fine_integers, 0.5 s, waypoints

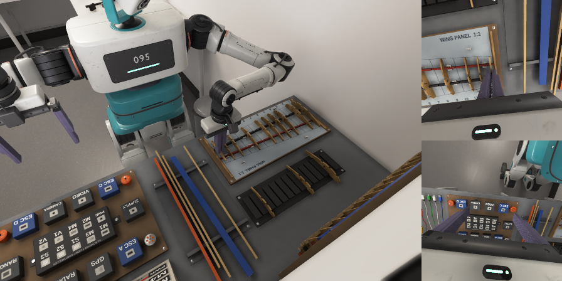R 270 -316 1052, 0 0 -100, 0 100 0, 128. L 350 165 847, 0 0 -100, 4 -100 0, 3. Base. Camera 799 -117 1535, -56 30 -77, 47 88 1
26953,-31580,105155,-5,-31414,-5,12800,35012,16503,84747,31405,630,13,332,0,0,0

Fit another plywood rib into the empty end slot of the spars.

26954,-31578,105158,-5,-31414,-6,12800,35044,16557,83704,31397,629,45,31,7,0,-1
